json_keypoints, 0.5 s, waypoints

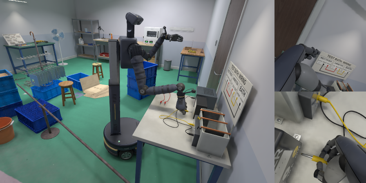R 471 -492 35, 54 20 -82, -48 -72 -50, 2, tips 17 34 106, 18 58 108, 7 45 62, -10 42 56, -22 42 51. L 524 43 553, -16 -95 -26, -93 24 -27, 96, tips 15 12 123, 21 -106 124, 4 -106 125, -13 -107 122, -28 -104 102. Base. Camera -119 -1410 699, 16 88 -44, 99 -16 4
{"right": {"points": [406.5, -515.6, 133.0, 476.8, -483.6, 40.6, 466.2, -499.6, 29.6], "thumb": [17.5, 34.2, 105.8], "index": [18.3, 57.5, 108.0], "middle": [6.5, 45.2, 62.2], "ring": [-10.4, 42.2, 55.7], "little": [-22.0, 41.8, 50.6]}, "left": {"points": [543.3, 157.4, 584.9, 469.6, 57.0, 537.4, 577.8, 29.6, 569.1], "thumb": [15.0, 12.0, 123.1], "index": [21.1, -105.6, 124.2], "middle": [4.0, -106.2, 125.3], "ring": [-12.6, -106.9, 121.5], "little": [-28.1, -104.4, 102.2]}, "base": [0.0, 0.0, 0.000]}

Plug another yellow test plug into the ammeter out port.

{"right": {"points": [422.8, -525.4, 133.7, 492.6, -494.1, 40.7, 483.0, -508.6, 30.7], "thumb": [18.0, 40.9, 102.1], "index": [19.5, 50.7, 103.7], "middle": [6.6, 44.8, 62.4], "ring": [-9.7, 41.8, 56.3], "little": [-20.9, 40.0, 52.0]}, "left": {"points": [542.9, 156.8, 584.9, 469.1, 56.4, 537.4, 577.3, 29.0, 569.1]}, "base": [0.1, 0.0, 0.001]}
